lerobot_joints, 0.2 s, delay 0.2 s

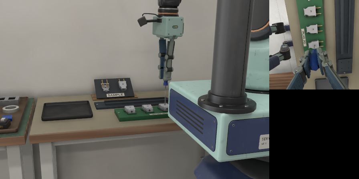R joints -33 19 -29 123 15 40 -104, 417 54 989, 1 1 -100, 99 15 1, 16. Torso joints 408. Base. Camera -486 393 1179, 94 -24 -25, -25 -97 1
{"j1.pos": -33.0, "j2.pos": 19.1, "j3.pos": -28.7, "j4.pos": 123.5, "j5.pos": 14.9, "j6.pos": 39.9, "j7.pos": -104.4, "grip.pos": 12, "t1.pos": 408.4, "forward.pos": 0.0, "left.pos": 0.0, "turn_left.pos": 0.0}

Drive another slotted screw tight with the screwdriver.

{"j1.pos": -33.5, "j2.pos": 19.6, "j3.pos": -29.4, "j4.pos": 123.2, "j5.pos": 15.5, "j6.pos": 40.0, "j7.pos": -100.8, "grip.pos": 0, "t1.pos": 408.4, "forward.pos": 0.0, "left.pos": 0.0, "turn_left.pos": 0.0}
